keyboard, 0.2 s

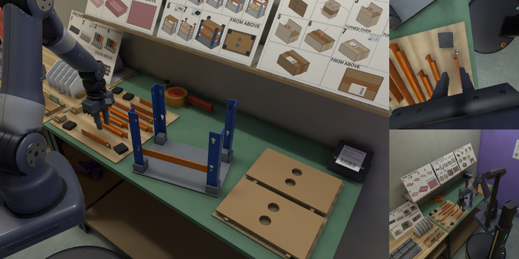R -333 709 934, 0 100 -1, -53 0 -85, 26. Base. Camera 817, 1 62 79, 100 -2 0

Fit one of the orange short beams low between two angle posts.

> a22 f23 w9 e1
